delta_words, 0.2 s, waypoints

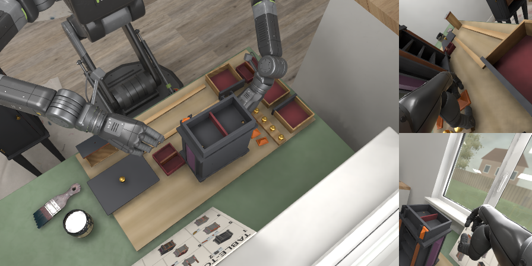R -97 799 360, 61 79 1, 70 -53 -47, 8, tips 17 29 106, 19 60 107, 6 44 68, -10 41 60, -20 38 55. L 156 1098 584, 9 99 -15, 85 0 53, 28, tips 16 -17 107, 16 -76 108, 6 -43 74, -10 -40 66, -22 -39 59. Base. Camera 1887, 1 90 43, 100 -1 0

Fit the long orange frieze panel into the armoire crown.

R right 0 close 1t499500500i500499500m500500500r500500499l500501500 L down 6 tipaway 0 close 1t499499500i500500500m500500500r500500500l501500500
